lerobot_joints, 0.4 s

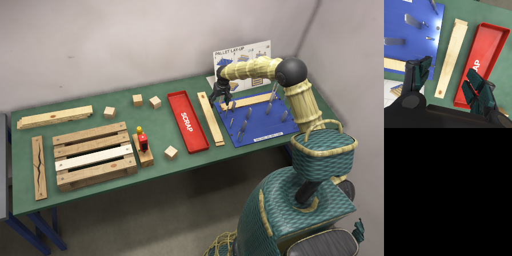R joints 137 -13 8 92 4 -44 16, 795 -33 217, 0 -1 -100, 7 100 -1, 78. Torso joints 724. Base. Camera -227 582 1568, 53 -24 -81, -32 -94 7
{"j1.pos": 137.0, "j2.pos": -12.8, "j3.pos": 8.1, "j4.pos": 91.6, "j5.pos": 4.4, "j6.pos": -44.3, "j7.pos": 15.6, "grip.pos": 70, "t1.pos": 723.9, "forward.pos": 0.0, "left.pos": 0.0, "turn_left.pos": 0.0}

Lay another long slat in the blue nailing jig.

{"j1.pos": 137.3, "j2.pos": -13.5, "j3.pos": 9.0, "j4.pos": 91.7, "j5.pos": 4.6, "j6.pos": -44.3, "j7.pos": 15.8, "grip.pos": 70, "t1.pos": 723.9, "forward.pos": 0.0, "left.pos": 0.0, "turn_left.pos": 0.0}
